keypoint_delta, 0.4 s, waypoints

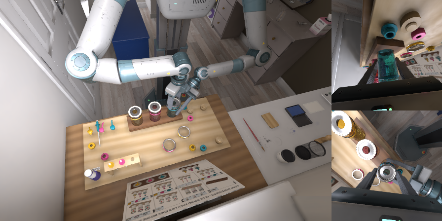R 81 663 434, 0 100 0, 55 0 83, 71. L 82 749 436, -58 54 -61, 72 0 -69, 63. Base. Camera 1656, 5 87 49, 100 -5 0

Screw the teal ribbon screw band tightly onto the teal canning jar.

R497503501505501508494501491 L500500500492500507507500493 B500500500
